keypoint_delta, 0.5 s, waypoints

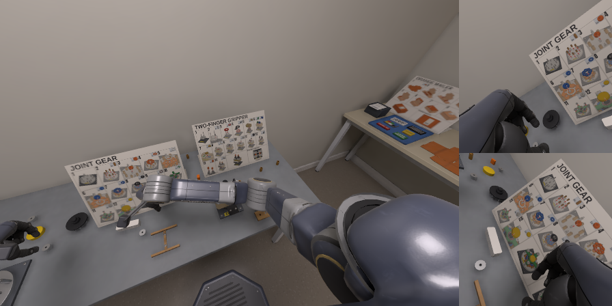R -289 565 263, 0 100 0, -83 0 55, 15, tips 15 25 124, 15 68 125, 7 43 73, -10 40 66, -21 40 59. L -539 474 118, -9 99 15, 50 17 -85, 14, tips 15 -26 124, 15 -68 125, 7 -43 74, -10 -40 66, -22 -39 59. Base. Head -20 46. Camera 726, 0 72 70, 100 0 0

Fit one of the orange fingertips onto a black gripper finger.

R441517484499499506502499493t500500500i500500500m500500500r500500500l500500500 L500500500502501496498499504t500500500i500500500m500500500r500500500l500500500 B500500500
